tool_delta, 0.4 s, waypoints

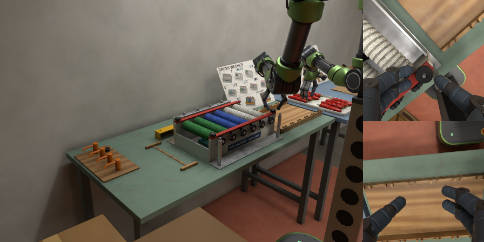R 677 556 1676, 0 100 0, -76 0 -65, 53, tips 0 -35 145, 12 35 147, -12 35 147. L 454 569 1538, 0 100 0, 99 0 -15, 32, tips 0 25 145, 12 -24 147, -12 -25 147. Base. Camera 719, 0 39 92, 100 0 0

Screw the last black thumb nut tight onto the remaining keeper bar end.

R500501500500500500501t500500500 L435381476501501442501t500500500i500501500m500500500 B500500500
